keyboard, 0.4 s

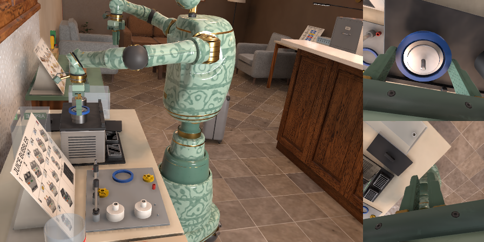R -334 331 1846, 0 100 0, 34 0 94, 14. L -384 525 1299, 1 100 1, -27 0 96, 85. Base. Camera 762, 4 38 92, 99 -10 0

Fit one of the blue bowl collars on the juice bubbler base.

L> f33 w1 x10
